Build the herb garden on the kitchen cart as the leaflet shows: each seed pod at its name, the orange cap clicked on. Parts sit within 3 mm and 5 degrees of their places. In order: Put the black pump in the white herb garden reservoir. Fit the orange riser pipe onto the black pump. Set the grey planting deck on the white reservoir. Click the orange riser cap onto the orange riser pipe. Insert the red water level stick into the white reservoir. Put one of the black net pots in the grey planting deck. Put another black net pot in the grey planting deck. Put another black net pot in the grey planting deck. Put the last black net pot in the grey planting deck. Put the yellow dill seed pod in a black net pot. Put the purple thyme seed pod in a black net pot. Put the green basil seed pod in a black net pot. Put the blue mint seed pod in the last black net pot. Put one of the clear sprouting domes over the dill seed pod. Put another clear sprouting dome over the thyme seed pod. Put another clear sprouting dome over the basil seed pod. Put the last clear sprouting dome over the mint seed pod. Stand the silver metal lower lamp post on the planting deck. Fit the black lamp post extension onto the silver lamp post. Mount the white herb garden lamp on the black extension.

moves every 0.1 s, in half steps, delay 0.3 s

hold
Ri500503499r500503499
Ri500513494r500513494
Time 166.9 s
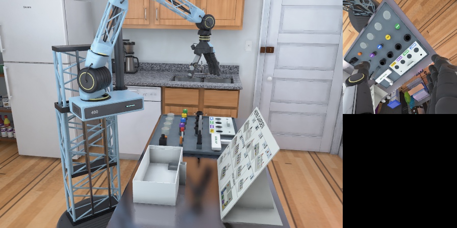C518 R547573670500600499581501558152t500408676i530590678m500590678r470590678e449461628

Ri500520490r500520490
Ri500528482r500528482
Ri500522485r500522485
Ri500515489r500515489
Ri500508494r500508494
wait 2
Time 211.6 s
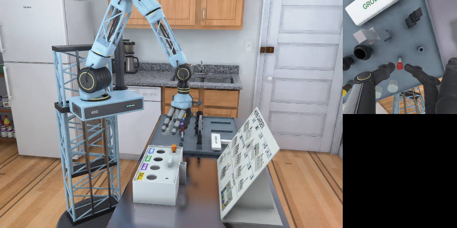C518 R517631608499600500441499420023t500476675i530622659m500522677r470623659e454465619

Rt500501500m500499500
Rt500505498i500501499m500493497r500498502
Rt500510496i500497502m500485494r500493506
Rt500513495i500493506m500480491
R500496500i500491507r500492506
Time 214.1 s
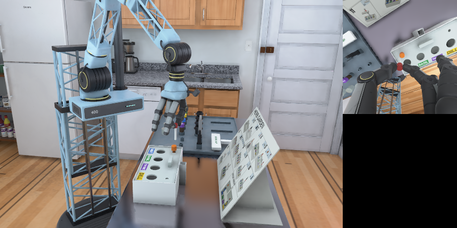C518 R506600534498600500440499420012t500481675i530600674m500516678r470597675e439463600

R485510385
R484516387
R486528391
R487538399497500500500
R490548429
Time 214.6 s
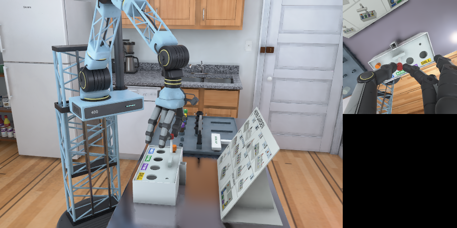C518 R502600504498600499440498420012t500481675i530595676m500516678r470595676e441472583

R493546458
R499528484
R500510497
hold
hold
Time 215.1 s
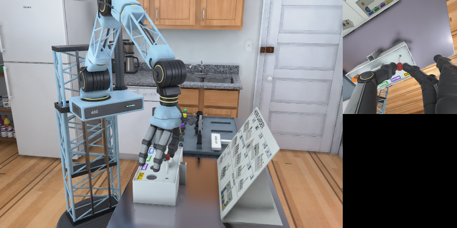C518 R498610482497600499440498420012t500481675i530595676m500516678r470595676e445484568

hold
R502504501
R500508500
R500512500
R500512500
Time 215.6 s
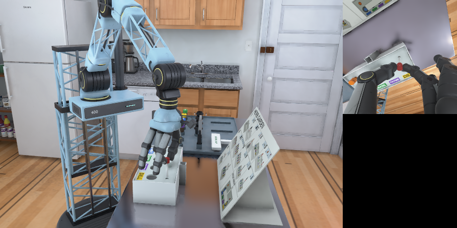C518 R498611482498600498440497420012t500481675i530595676m500516678r470595676e446484568

R499510502
R500510500
R500512500
R500512500
R500512500
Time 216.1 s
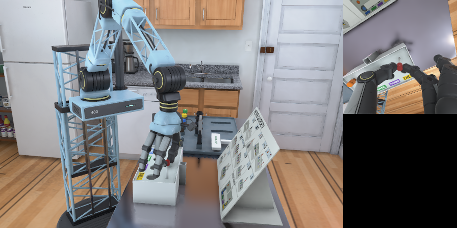C518 R498614482498600498440497420012t500481675i530595676m500516678r470595676e446485567

R500510500
R500510500
R500510500
R500510500
R500512500
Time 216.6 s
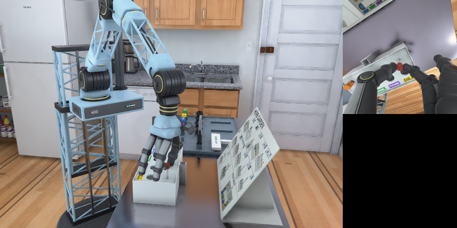C518 R498617482498600498440497420012t500481675i530595676m500516678r470595676e447486566

R499510502
R499510502
R500510500
R500512500
R500512500
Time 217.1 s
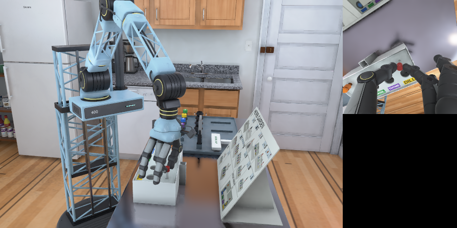C518 R498620482498600498440497420012t500481675i530595676m500516678r470595676e448487565

R500512500
R500510500
R500510500
R499510502
R499512502t500509497m500485494
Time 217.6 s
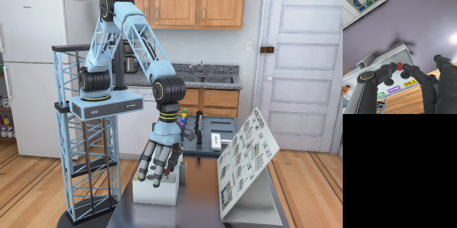C518 R498622482498600498440497420012t500481675i530595676m500516678r470595676e448488564

R500512500t500503499m500495498
R500510500t500499500m500501500
hold
Rt500499500
Rt500499500m500500499
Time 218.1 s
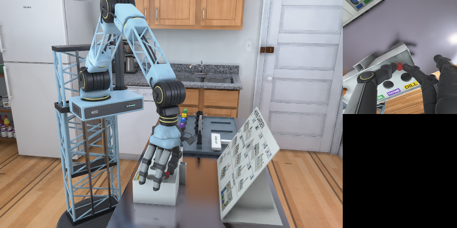C518 R498625482498600498440497420013t500481675i530595676m500517678r470595676e449490563

Rt500497500m500502500
Rt500494500i500510495m500506500r500510495
Rt500494500i500519489m500506500r500516491
Rt500497500i500520488m500504500r500517491
Ri500518488r500516490
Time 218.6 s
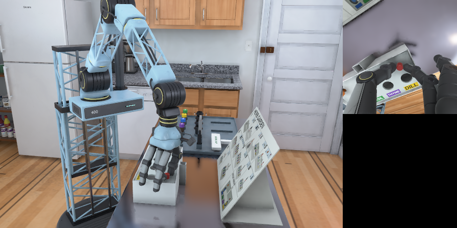C518 R498626482498600498440497420017t500478676i530595676m500519678r470595676e449490563

R501494498i500512492r500512491
R502488501i500508493r500511491
R503478510i500504496
R507470525500502500500t500498500i500503497m500502500r500505496
R515458551t500495500m500505500
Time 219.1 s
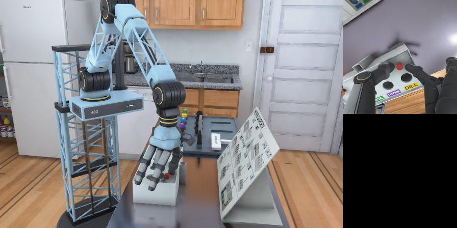C518 R498626482498600498440497420027t500474676i530620661m500524678r470616664e449490563

R523454581500504500500t500491500i500505496m500508500e492452556
R527454602500506500500t500489500i500505496m500511500
R528460607500506500500
R529466606502504501500i500501499
R530468608502504501500i500501499
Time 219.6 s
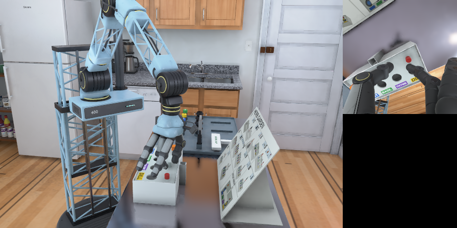C518 R502617491498600498439497421035t500470676i530622660m500528678r470624657e448482571

R530470611502506501500
R530474611502506501500i500502498
R530478611502506501500
R530480611502504501500
R532480612502504501500
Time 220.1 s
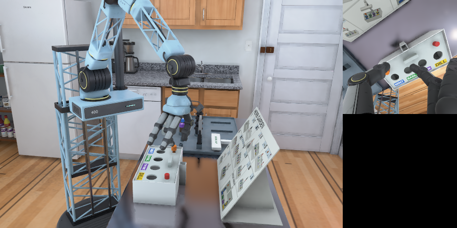C518 R509608520498600497435496424052t500462676i530623658m500536678r470624657e447471590

R532484612502506501500
R530488611i500503497
R529490613502504501500
R531492614500506500500
R531494614501506498500
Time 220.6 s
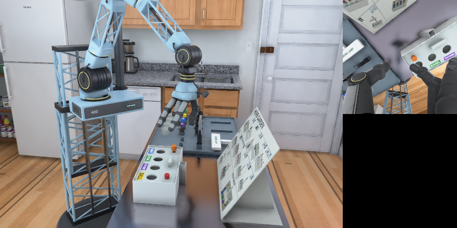C518 R518603548497600497431496427052t500462676i530623659m500537678r470624657e445464606

R528498614503504500500
R529502613502504501500
R531510614502504501500
R531514614502506501500
R529522610e519506521
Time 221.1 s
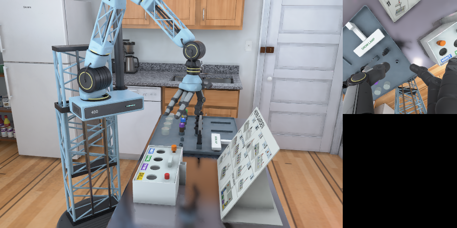C518 R525601578497600497428496431052t500462676i530622659m500537678r470624657e444460618

R529528610501504498500e526508519
R528542604501506498500
R527556599501506498500
R520574581502504501500
R516586563502504501500
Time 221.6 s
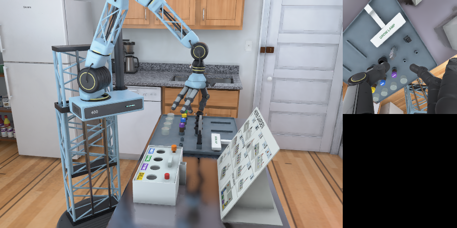C518 R534606607496600497425495434052t500462676i530622659m500537678r470624657e449461625

R509582539501504498500
R503566520
R499536504
R500512500
hold
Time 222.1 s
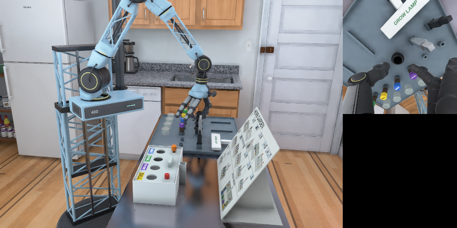C518 R539624626496600497422495438052t500462676i530622659m500537678r470624657e465468630

hold
R500508500t500502500i500502498m500498500
R500518500t500503499m500495499r500499501
R500524500t500501500m500499500r500501500
R501524498t500502500m500497500
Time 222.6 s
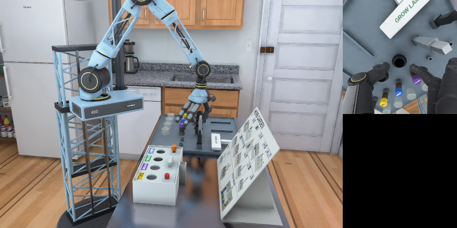C518 R539629627497600498422496438052t500462676i530622659m500537678r470624657e468470630

R498518499t500505499i500501499m500493499r500496503
R498514499t500501500i500503497m500499500r500499500
R500508500t500504500m500497500r500501499
R500504500t500506501m500497501
Rt500504501r500502499
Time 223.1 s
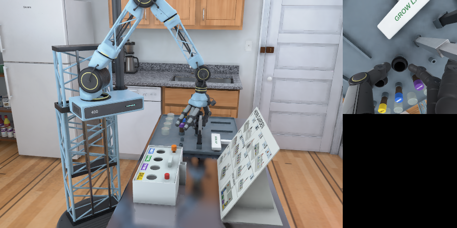C518 R539635627497600498422496438042t500465675i530621661m500531677r470622659e471473630

Rt500504500m500496500
Rt500505500m500495500
Rt500504499m500495499r500498502
Rt500505499i500501499m500493498r500496504
Rt500506498i500499501m500490497r500494505
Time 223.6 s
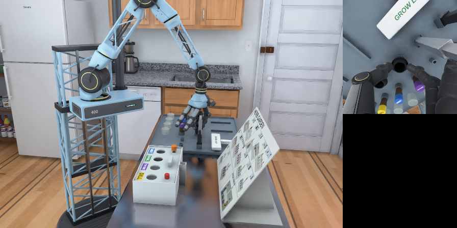C518 R539636627497600498422496438034t500470676i530620661m500527678r470625656e472473630

R500496500t500507498i500497503m500489497r500493506
R500474500t500508498i500496503m500489497r500493506
R498446499t500508498i500495504m500488497r500492506
R497414498t500509497i500495504m500487496
R495396494t500510497i500494504m500485495r500495503
R491388481r500499501
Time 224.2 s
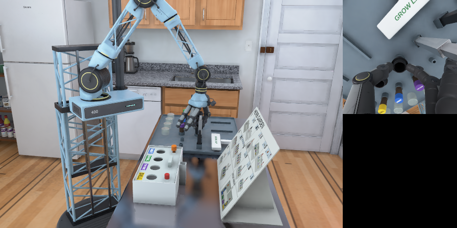C518 R539634627497600498422496438031t500471676i530617664m500526678r470618663e471472630

R486392468502500501500
R479400450i500495503m500485495r500502499
R474412434503500500500i500493504
R469426420
R466438411i500494503
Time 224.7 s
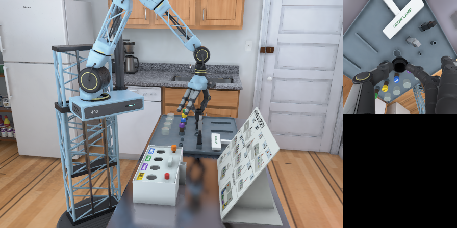C518 R537608624497600498422497438031t500472676i530609669m500526678r470607671e453462631

R465452402i500495502
R463464398500500500500i500495502
R461476395i500495502
R459482393500500500500i500496502
R461490395
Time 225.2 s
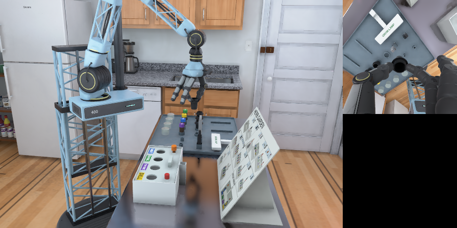C518 R529590603498600499422498438031t500472676i530601674m500526678r470608670e437457628

R459496393500500500500
R460502392
R460506392
R460510392
R460514392498500499500
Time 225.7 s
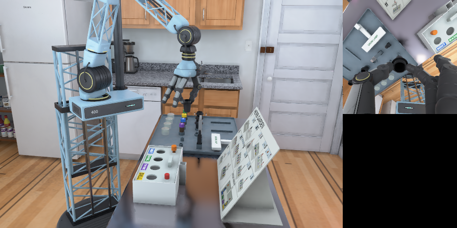C518 R519586576499600500422499438031t500472676i530595676m500526678r470608670e433456623

R460516392e508514451
R462518393
R461522395501502498500
R462526396
R462530396
